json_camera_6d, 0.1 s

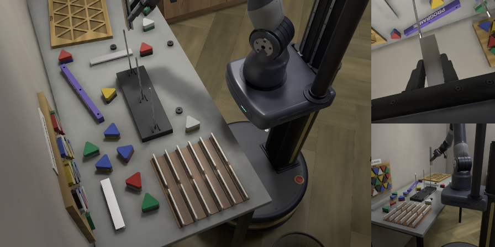R -193 -377 1291, -66 63 42, 37 75 -54, 30. Base. Camera 1167, -1 -57 -82
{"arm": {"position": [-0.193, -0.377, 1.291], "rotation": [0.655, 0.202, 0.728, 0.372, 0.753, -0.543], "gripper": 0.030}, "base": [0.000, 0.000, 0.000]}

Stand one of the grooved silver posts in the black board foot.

{"arm": {"position": [-0.215, -0.379, 1.301], "rotation": [0.652, 0.205, 0.730, 0.370, 0.755, -0.542], "gripper": 0.000}, "base": [0.000, 0.000, 0.000]}
